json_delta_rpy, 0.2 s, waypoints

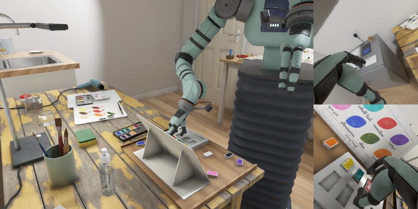R 406 -307 780, 1 -1 -100, 92 -40 2, 23, tips 13 15 90, 13 64 91, 5 37 55. L 566 -3 1090, 0 0 -100, -100 0 0, 81, tips 13 10 103, 18 -89 104, 3 -89 105. Base. Camera 1067 -34 1209, -81 -44 -37, -48 88 -1

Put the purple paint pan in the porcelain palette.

{"right": {"position": {"x": 3.8, "y": 45.2, "z": 6.3}, "rotation": {"roll": 0.1, "pitch": 0.1, "yaw": 5.0}, "grip": 0.27, "thumb": {"thumb_x": 1.0, "thumb_y": 1.0, "thumb_z": 0.0}, "index": {"index_x": -0.2, "index_y": -0.4, "index_z": -0.1}, "middle": {"middle_x": 0.0, "middle_y": 0.0, "middle_z": 5.0}}, "left": {"position": {"x": 0.1, "y": 0.2, "z": -0.1}}, "base": {"forward": 0.1, "left": 0.0, "turn_left": 0.0}}
